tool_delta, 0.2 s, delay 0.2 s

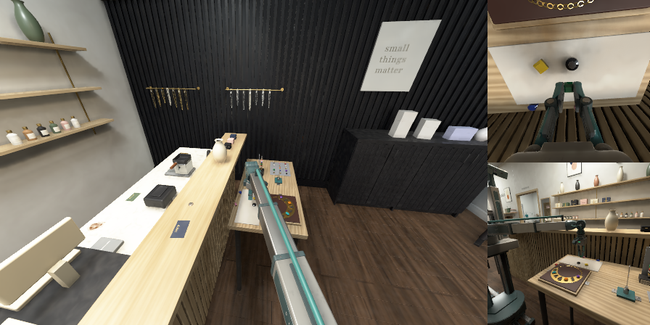R 46 725 833, 0 100 0, -20 0 -98, 16. Camera 795, 0 49 87, 100 0 0

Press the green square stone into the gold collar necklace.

R597538495500501479484
